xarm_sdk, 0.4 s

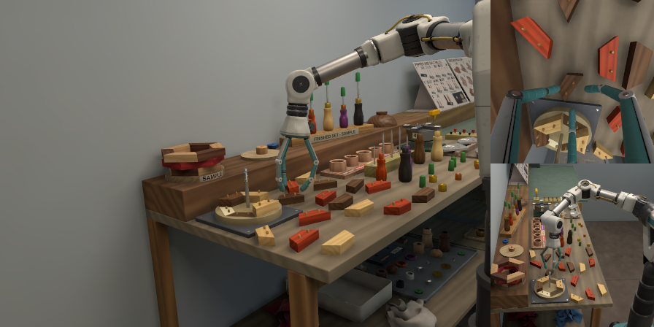R 588 -183 56, 8 14 -99, -85 53 1, 59, tips 0 -36 200, 31 18 199, -31 18 200. Base. Camera -87 833 403, 62 -75 -22, -78 -62 -7
arm.set_servo_cartesian([588.4, -182.5, 55.6, 179.7, 9.3, -122.2])
arm.set_gripper_position(285)
arm.move_thumb(0.0, -36.0, 199.6)
arm.move_index(30.6, 17.9, 199.1)
arm.move_middle(-31.0, 17.8, 199.6)
base.move(0.0, 0.0, 0.0)

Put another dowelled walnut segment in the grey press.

arm.set_servo_cartesian([590.2, -195.1, 47.8, 180.0, 8.7, -124.5])
arm.set_gripper_position(288)
arm.move_thumb(0.0, -35.8, 199.6)
arm.move_index(30.8, 17.9, 199.1)
arm.move_middle(-31.2, 17.9, 199.7)
